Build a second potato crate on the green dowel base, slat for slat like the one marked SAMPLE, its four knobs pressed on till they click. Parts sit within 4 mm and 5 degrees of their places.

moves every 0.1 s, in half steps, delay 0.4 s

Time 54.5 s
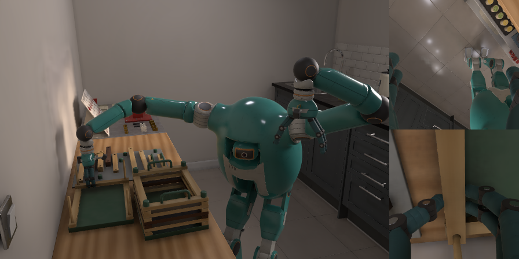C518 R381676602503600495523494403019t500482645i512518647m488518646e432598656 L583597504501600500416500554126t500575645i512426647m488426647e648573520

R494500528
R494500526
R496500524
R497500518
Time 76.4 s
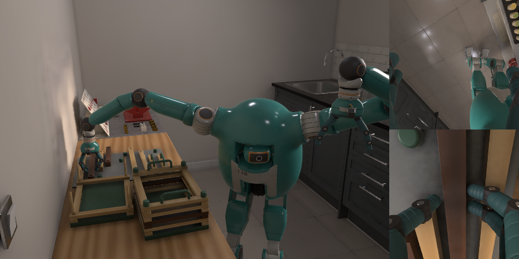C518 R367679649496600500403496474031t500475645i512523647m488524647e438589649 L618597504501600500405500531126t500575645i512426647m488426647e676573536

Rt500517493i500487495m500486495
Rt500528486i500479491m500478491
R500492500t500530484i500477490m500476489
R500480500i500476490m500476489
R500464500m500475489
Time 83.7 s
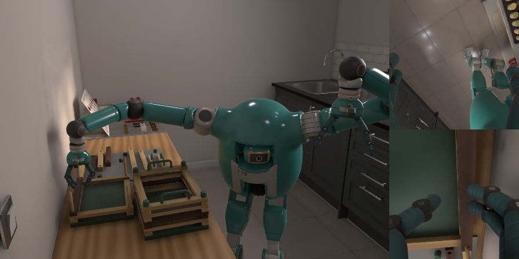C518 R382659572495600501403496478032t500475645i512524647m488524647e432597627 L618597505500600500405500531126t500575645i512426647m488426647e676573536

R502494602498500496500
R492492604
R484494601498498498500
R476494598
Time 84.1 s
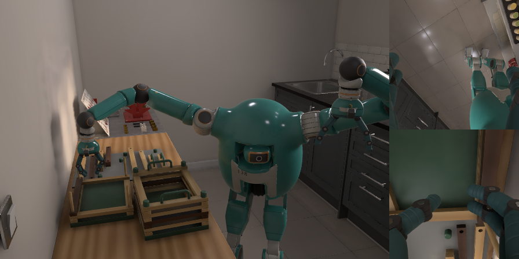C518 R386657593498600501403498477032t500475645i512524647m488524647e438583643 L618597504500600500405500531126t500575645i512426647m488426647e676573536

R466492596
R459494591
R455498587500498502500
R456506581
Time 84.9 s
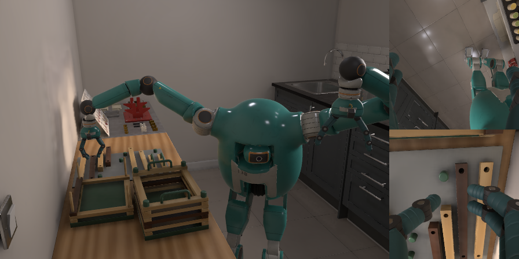C518 R375655635499600499403498475032t500475645i512524647m488524647e446576655 L618597504500600500405500531126t500575645i512426647m488426647e676573536

R491542515
R498520506
hold
hold
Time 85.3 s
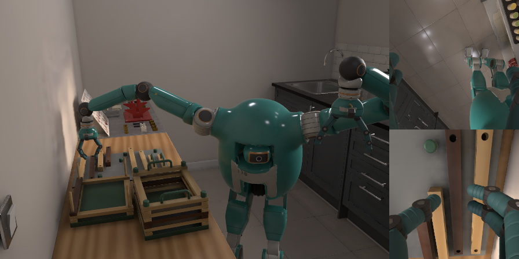C518 R368662648499600499403498474032t500475645i512524647m488524647e442582653 L618597504500600500405500531126t500575645i512426647m488426647e676573536

hold
R500532498502500502500t500502500i500498500m500497499
R500560498t500505499i500496499m500495499
R502564498502500500500t500502500i500499500m500498500
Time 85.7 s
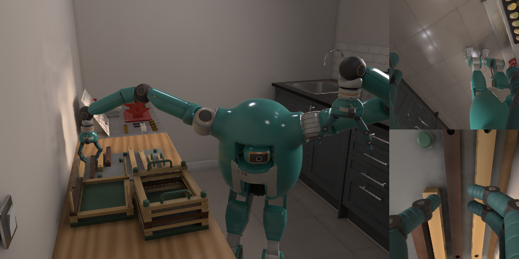C518 R368666649498600499403498474032t500475645i512524647m488524647e440584651 L618597504500600500405500531126t500575645i512426647m488426647e676573536

R500552500502500502500t500499500m500501500
R500542502
R500532502
R500518500
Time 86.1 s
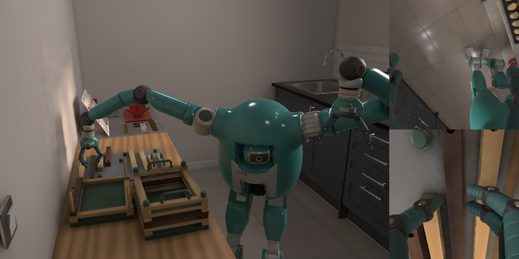C518 R368674648497600500403497474027t500478645i512522646m488521646e439586650 L618597504500600500405500531126t500575645i512426647m488426647e676573536

hold
R500502500
Rt500500501
Rt500503501i500496500m500496500
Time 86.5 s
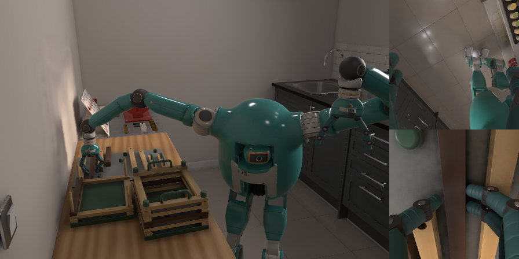C518 R368682648496600500404497474030t500476645i512523646m488523646e437589647 L618597504500600500405500531126t500575645i512426647m488426647e675573536

Rt500504500i500495500m500495500
Rt500505500
R498502500500500500500t500505500i500495500m500495500
Rt500501500i500499500m500499500
Rt500511496i500491497m500492497
Rt500523490i500483493m500483493
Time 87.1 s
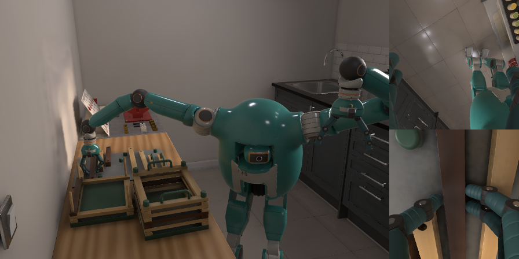C518 R368682648496600500404497474026t500477646i512520647m488521647e437590647 L618597504500600500405500531126t500575645i512426647m488426647e676573536

Rt500530484i500477490m500477490
R500500500t500529485
R500488498i500477490
R500474498m500477490
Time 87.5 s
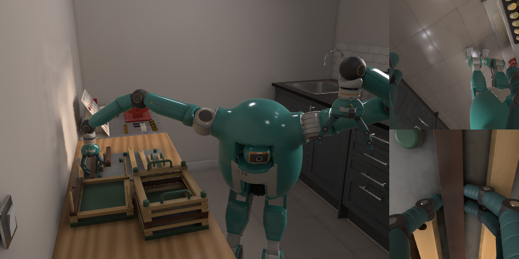C518 R368682648497600501404497474023t500479646i512518647m488519647e437590646 L618597504500600500405500531126t500575645i512426647m488426647e675573536

R500456500
R500446500
R500440500
R500442500
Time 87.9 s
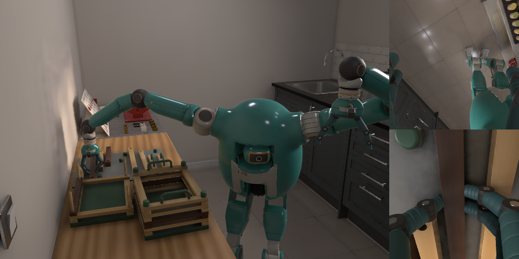C518 R368681648497600501404497474019t500481644i512518646m488518646e437589647 L617597504501600500405500531126t500575645i512426647m488426647e675573536

R500462500
hold
hold
hold
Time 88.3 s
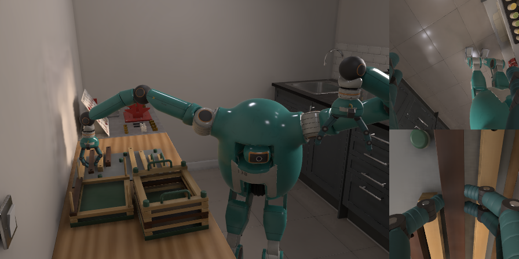C518 R368671648496600500403497474019t500481644i512518646m488518646e440585651 L618597505501600500405500531126t500575645i512426647m488426647e675573536

hold
R500468500
R498434498
R500408498502498500500
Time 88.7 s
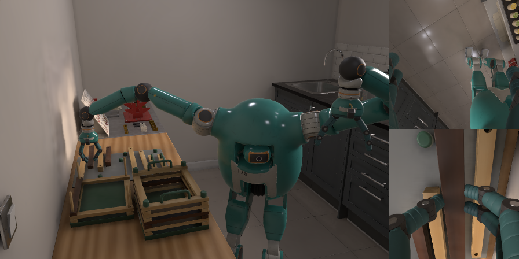C518 R368666648497600500403497474019t500481644i512518646m488518646e441583652 L617597504501600500405500531126t500575645i512426647m488426647e675573536

R507402490502494500500
R524414470500484500500
R542438447500474498500
R553466434500466496500
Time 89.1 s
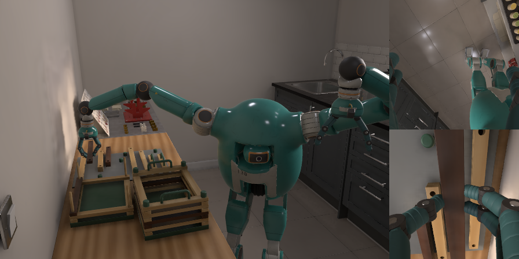C518 R368657648497600500403497474019t500481644i512518646m488518646e442581653 L618597505501600500405500531126t500575645i512426647m488426647e675573536

R558488428500464496500
R558498426500462498500
R556500428500462498500
R553500436500462496500
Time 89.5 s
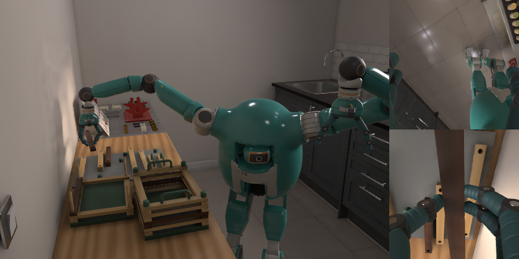C518 R374640640497600500408497461019t500481644i512518646m488518646e448574657 L618597505501600500405500531126t500575645i512426647m488426647e675573536

R550500446498464496500
R546500455498464498500
R543498461500462498500
R541498465500462498500
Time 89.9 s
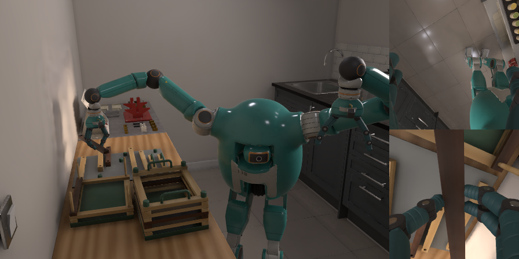C518 R387639625498600500423499436019t500481644i512518646m488518646e453569659 L618597504501600500405500531126t500575645i512426647m488426647e675573536

R538500471500462500500
R536500477500464500500
R534500479500464500500
R534500481500462498500
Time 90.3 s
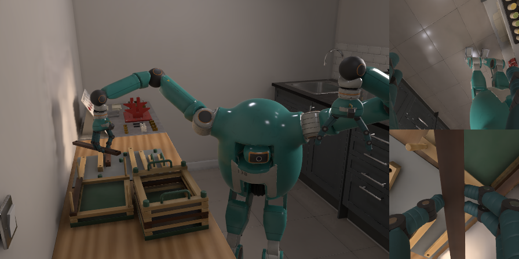C518 R397639615500600500444500417019t500481644i512518646m488518646e455567661 L618597505501600500405500531126t500575645i512426647m488426647e675573536

R531500482500462498500
R529498484498464500500
R529498486498464500500
R525500488500462500500
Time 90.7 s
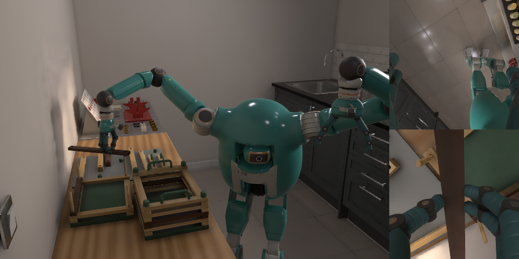C518 R404639610500600500469500405019t500481644i512518646m488518646e456567663 L618597505501600500405500531126t500575645i512426647m488426647e675573536

R523500488500462500500
R521500490500462500500
R519500491500462500500
R517500491498464500500
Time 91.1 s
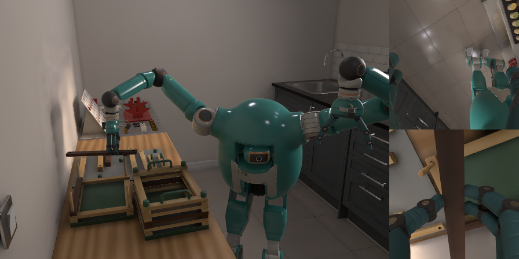C518 R411639607500600500497500400019t500481644i512518646m488518646e457567665 L618597505501600500405500531126t500575645i512426647m488426647e675573536

R515500491498464500500
R513500493500462500500
R513500493500462500500
R510500495498462500500
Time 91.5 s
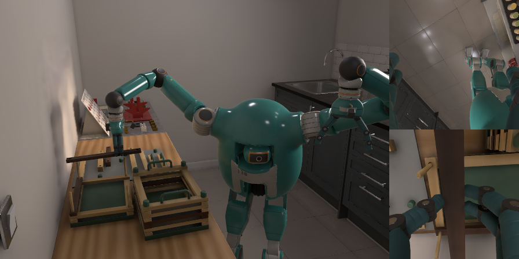C518 R415639604500600500526500403019t500481644i512518646m488518646e457568666 L618597504501600500405500531126t500575645i512426647m488426647e675573536

R508498497498464500500e497512510
R508498497498464500500
R508500495498462500500
R506502496498462500500
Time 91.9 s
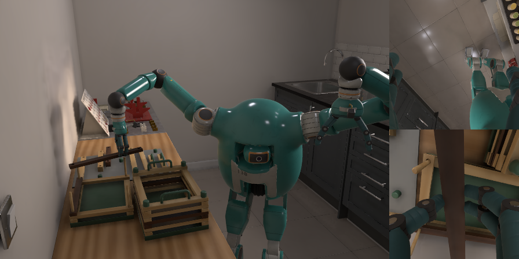C518 R418639603500600499552499415019t500481644i512518646m488518646e457570667 L618597504501600500405500531126t500575645i512426647m488426647e675573536

R504500496498462500500t500527487i500476489
R504500498498464500500
R504500498498464500500
R504500498498462500500
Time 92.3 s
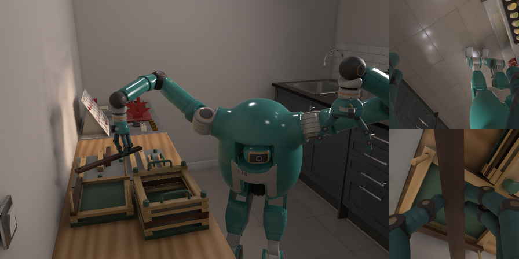C518 R420639602501600498574498433019t500481644i512518646m488518646e457572668 L618597504501600500405500531126t500575645i512426647m488426647e676573536

R504500496500462500500
R504500496500462500500
R502502498498462500500
R502504498498464498500
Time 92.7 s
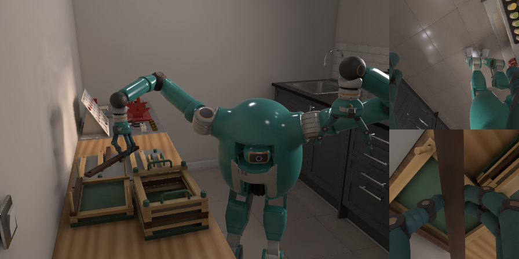C518 R421639601501600497590497456019t500481644i512517646m488518646e456573669 L618597504501600500405500531126t500575645i512426647m488426647e676573536

R504504498498464498500
R504506496498462500500
R502512498498462500500
R502522498500466498500
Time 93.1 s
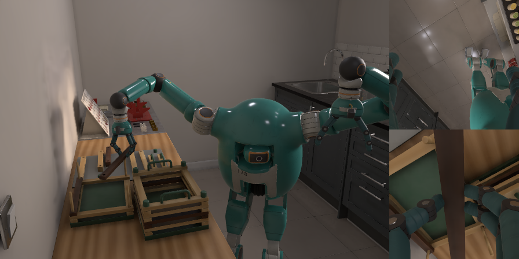C518 R421640601503600497599497483019t500481644i512517646m488518646e455575669 L618597504500600500405500531126t500575645i512426647m488426647e676573536

R502526498500472498500
R502518498498484500500
hold
hold
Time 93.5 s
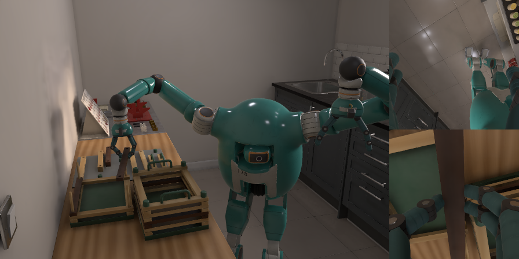C518 R422642600504600497599496511019t500481644i512517646m488518646e454576669 L618597504500600500405500531126t500575645i512426647m488426647e676573536

hold
R496506498
R492514495498500502500
R494516498
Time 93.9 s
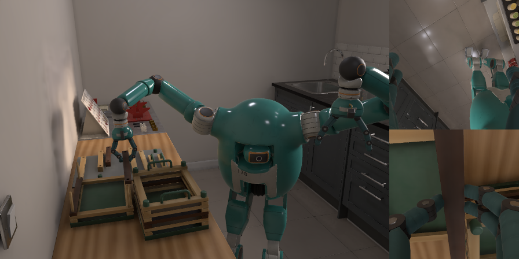C518 R423645600505600497598496522019t500481644i512517646m488518646e453577668 L618597504500600500405500531126t500575645i512426647m488426647e676573536

R498516500
R500524500
R500538500
R500556500
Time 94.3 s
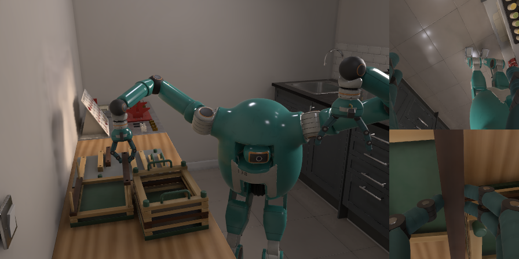C518 R421647599504600497598497522019t500481644i512517646m488518646e453577668 L618597504501600500405500531126t500575645i512426647m488426647e676573536

R500570500
R502572500e483512485
R502566500
R500548498498500500500
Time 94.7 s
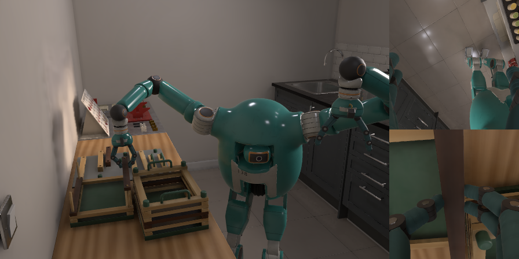C518 R421654599504600497598497522019t500481644i512517646m488518646e452577667 L618597504500600500405500531126t500575645i512426647m488426647e676573536

R500532500
R500516500
hold
hold
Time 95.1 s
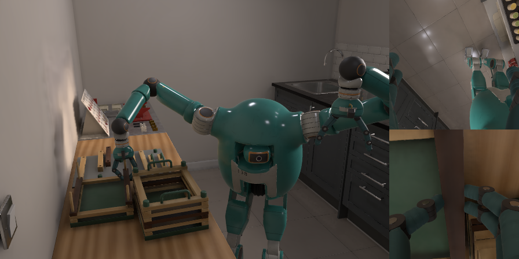C518 R421669599504600497598497522019t500481645i512517646m488518646e449579664 L618597504500600500405500531126t500575645i512426647m488426647e676573536

hold
Rt500514495i500487496m500488496
Rt500499500i500499500m500499500
Rt500499500i500501500m500501500
Rt500498500i500503500m500503500
Rt500498500i500504500m500504500
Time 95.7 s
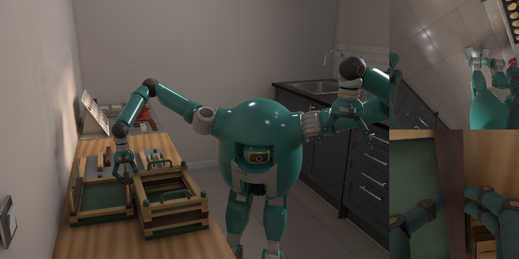C518 R421672599504600497598497522019t500481645i512517646m488518646e448580662 L618597504501600500405500531126t500575645i512426647m488426647e676573536

hold
hold
Rt500499500i500502500m500502500
Rt500499500i500502500m500502500
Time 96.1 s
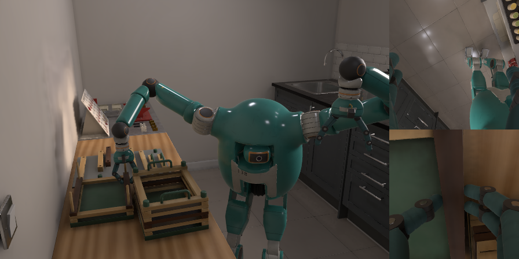C518 R421672599504600496598497522025t500478645i512520646m488520647e448580662 L618597504501600500405500531126t500575645i512426647m488426647e676573536

Rt500499500i500502500
R496484506t500499500
R485456511502500500500t500499500
R472432520502500502500
R462418527502500504500
R457414531504500502500
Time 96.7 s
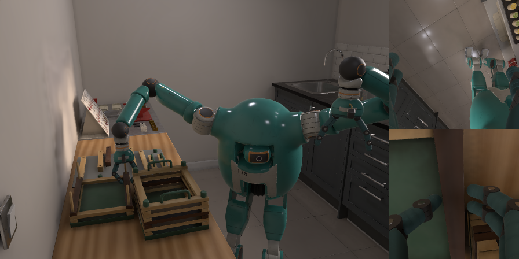C518 R421672599504600496598497522031t500476645i512524647m488524647e448580662 L618597504501600500405500531126t500575645i512426647m488426647e676573536

R455414533504500502500e513500515
R455416533504500504500
R457418533
R468436526502500502500
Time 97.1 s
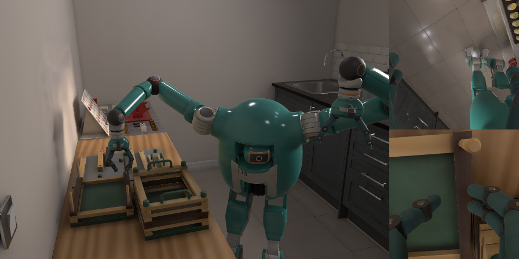C518 R415656604502600498598498521032t500475645i512524647m488524647e452578667 L618597505500600500405500531126t500575645i512426647m488426647e676573536

R485472511
R496496502
hold
hold
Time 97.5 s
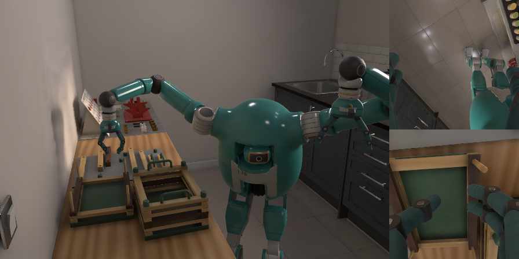C518 R406638611501600499598500521032t500475645i512524647m488524647e454577669 L618597505500600500405500531126t500575645i512426647m488426647e675573536

hold
B500500499
B499499489
B498498473
B497497456
B496496444
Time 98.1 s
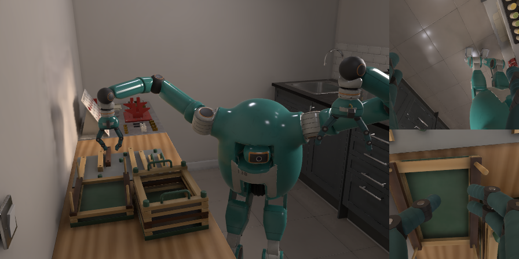C518 R404636612500600500598500521032t500475645i512524647m488524647e454577669 L618597504501600500405500531126t500575645i512426647m488426647e675573536

B495496439
B496496443
B497497453
B498498469
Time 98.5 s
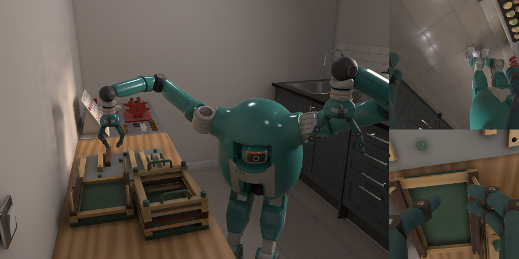C518 R404636625500600500599500514032t500475645i512524647m488524647e457577679 L608597502500600500408500538126t500575645i512426647m488426647e668573530

hold
hold
hold
hold
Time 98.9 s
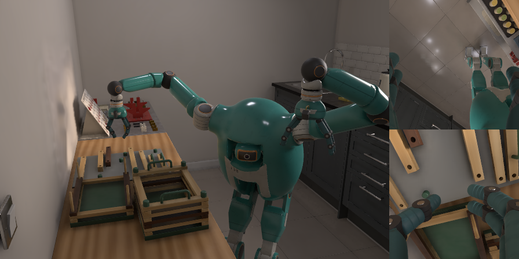C518 R405636657500600499600500497032t500475645i512524647m488524647e468577700 L586597501501600500415501553126t500575645i512426647m488426647e650573518

hold
R500500502500502500500
R495498508500516500500
R491496515500530500500
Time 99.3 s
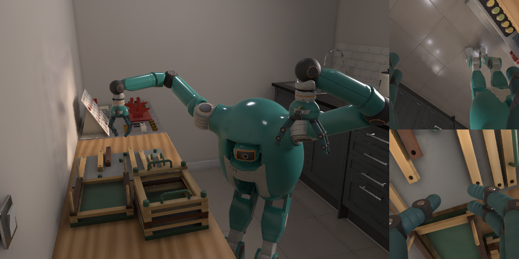C518 R406636660500600500600500495032t500475645i512524647m488524647e469577702 L584597501501600500416500555126t500575645i512426647m488426647e648573516

R489500517500536500500
R488506519500538500500
R488510519500538500500
R488510519500538500500
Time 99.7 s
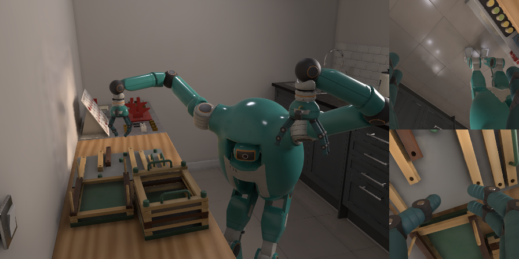C518 R406636661500600500600500490032t500475645i512524647m488524647e469576702 L584597501501600500416500555126t500575645i512426647m488426647e648573516

R489510517500538500500
R489512517500538500500
R488512519502538500500
R488512519502538500500
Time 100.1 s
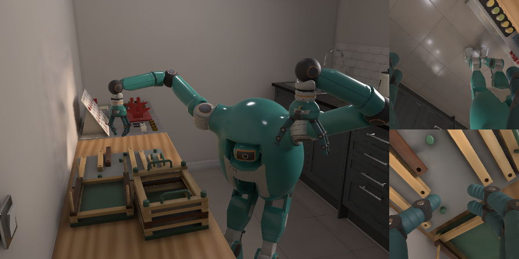C518 R403637665500600499593500463032t500475645i512524647m488524647e469575702 L584597501501600500416500555126t500575645i512426647m488426647e648573516

R488512519500538500500
R489514517500536500500
R488514519500536500500
R488514519500538500500
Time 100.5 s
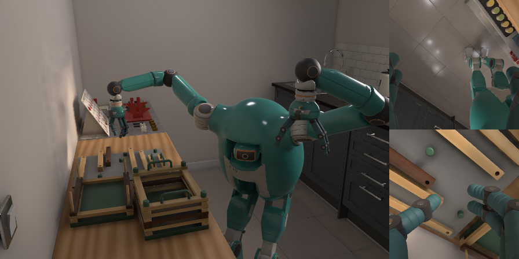C518 R401640669500600500579500438032t500475645i512524647m488524647e469575701 L584597501501600500416500555126t500575645i512426647m488426647e648573516

R489512517502538502500
R489512517502538500500
R489514517502538500500
R486514519502538500500
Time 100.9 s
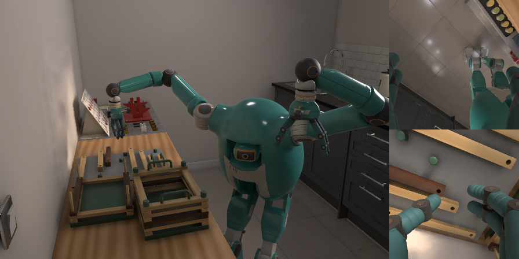C518 R398643673500600500558500419032t500475645i512524647m488524647e468574700 L584597501501600500416500555126t500575645i512426647m488426647e648573516

R488512519502538500500
R488512519502538500500
R489514517502536502500
R489514517502536502500
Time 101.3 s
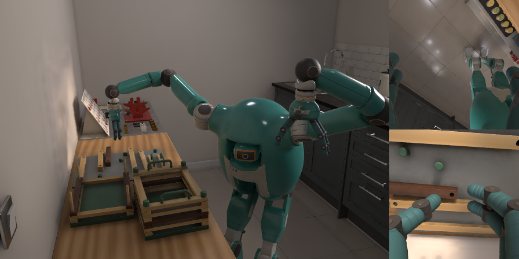C518 R396645677500600501532501405032t500475645i512524647m488524647e467574699 L584597501501600500416500555126t500575645i512426647m488426647e648573516

R488512519502538500500
R488512519502538500500
R488514519502538500500
R488514519502538498500
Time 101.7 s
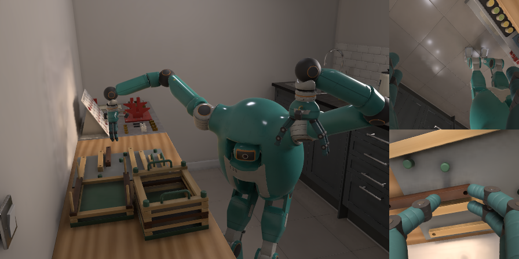C518 R393648681500600502504502400032t500475645i512524647m488524647e465574697 L584597501501600500416500555126t500575645i512426647m488426647e648573516

R489512517502536498500
R487512517504536498500
R486514519504538498500
R488514519502538498500
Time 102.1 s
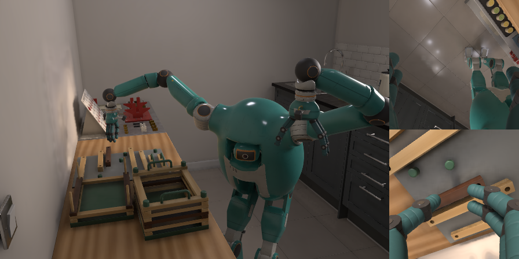C518 R390651685501600503476503403032t500475645i512524647m488524647e462575695 L584597501501600500416500555126t500575645i512426647m488426647e648573516

R489514517502538498500
R488514519504538498500
R486514519504536498500
R486514519502536498500
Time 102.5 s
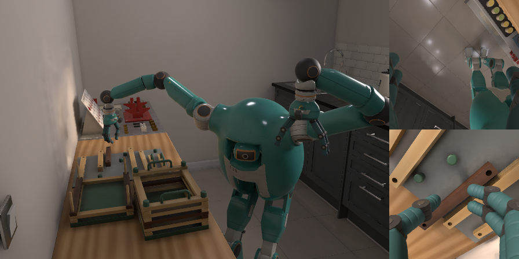C518 R388654689503600505449506414032t500475645i512524647m488524647e458576693 L584597501501600500416500555126t500575645i512426647m488426647e648573516

R488514519502538498500
R488514519502538498500
R488516519502538496500
R486520519502538496500
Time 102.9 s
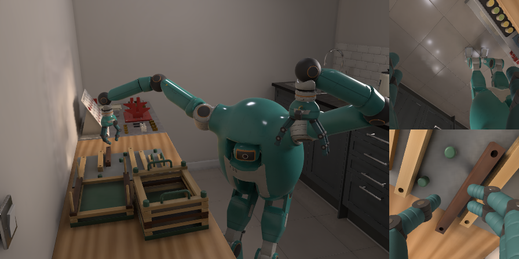C518 R386657693506600506430508429032t500475645i512524647m488524647e454579690 L584597501501600500416500555126t500575645i512426647m488426647e648573516

R489526517502536498500
R489526517502532498500
R493516511500520498500
hold
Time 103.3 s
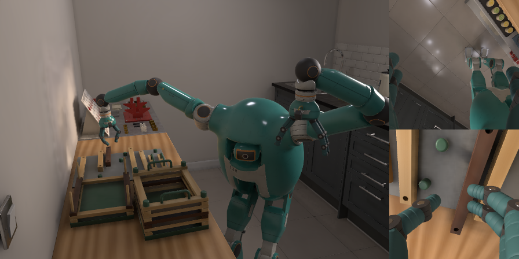C518 R383660697510599505411511455032t500475645i512524647m488524647e449584686 L584597501500600500416500555126t500575645i512426647m488426647e648573516

R500500500
hold
hold
hold
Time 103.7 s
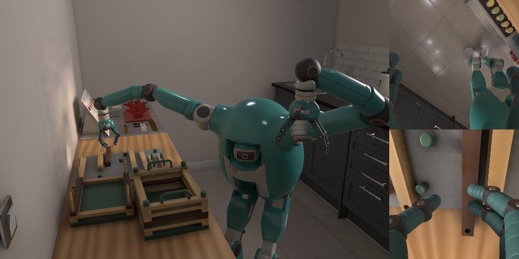C518 R381665700513599503404513476032t500475645i512524647m488524647e445590682 L584597501501600500416500555126t500575645i512426647m488426647e648573516

hold
R498500498
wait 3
R504522500502502500500
R504542498
